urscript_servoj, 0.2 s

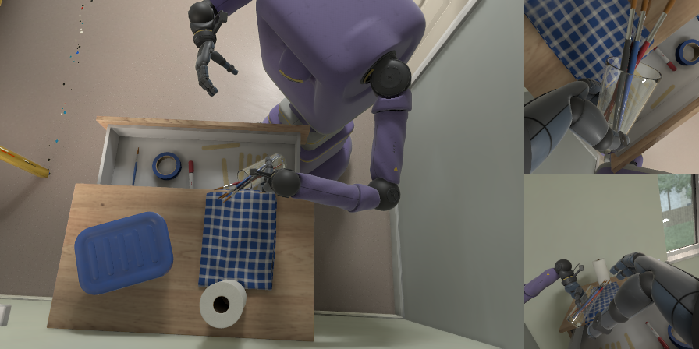R joints 47 27 -26 128 -114 62 -119, 425 -30 259, -14 88 -46, 91 30 28, 83, tips 17 -11 104, 26 92 107, 7 92 107. L joints 67 51 -50 103 -86 99 -77, 452 218 109, -40 -73 -55, -41 -40 82, 54, tips 17 -7 106, 26 -76 107, 7 -76 107. Torso joints 373. Camera 653 462 1143, -17 -22 -96, -81 59 0
servoj([0.8254, 0.4692, -0.4455, 2.2416, -1.9979, 1.0846, -2.0696]) # right
rq_move(0) # right
set_thumb([0.017, -0.011, 0.104]) # right
set_index([0.026, 0.092, 0.107]) # right
set_middle([0.007, 0.092, 0.107]) # right
servoj([1.1622, 0.8912, -0.8669, 1.8049, -1.5009, 1.7266, -1.3469]) # left
rq_move(88) # left
set_thumb([0.017, -0.007, 0.106]) # left
set_index([0.026, -0.076, 0.107]) # left
set_middle([0.007, -0.076, 0.107]) # left
set_torso([0.373])

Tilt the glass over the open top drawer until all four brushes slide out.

servoj([1.1326, 0.8218, -0.9009, 1.8122, -1.4425, 1.7465, -1.2470]) # left
rq_move(134) # left
set_thumb([0.018, -0.034, 0.101]) # left
set_index([0.026, -0.055, 0.103]) # left
set_middle([0.007, -0.064, 0.106]) # left
